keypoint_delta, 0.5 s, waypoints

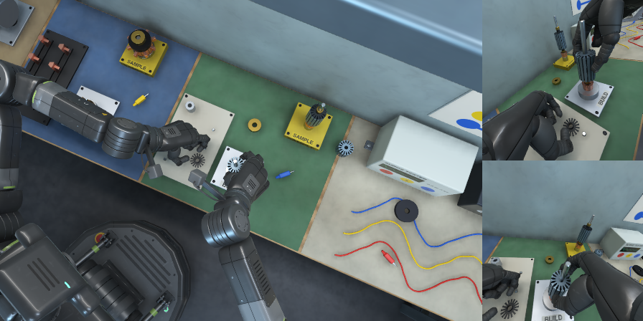R -8 901 128, -25 92 29, 75 0 66, 35, tips 14 20 125, 24 71 126, 6 69 126, -10 43 56, -22 42 51. L -122 980 170, 20 94 -28, -82 0 -57, 13, tips 17 -27 107, 18 -66 107, 6 -43 74, -10 -40 66, -21 -39 60. Camera 1800, 0 99 16, 100 0 0

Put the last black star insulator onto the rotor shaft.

R500500500486500487514500512t501493500i500511500m500512500r500499503l501497503 L500500500t500501500i500500500m500500500r500500500l500500499
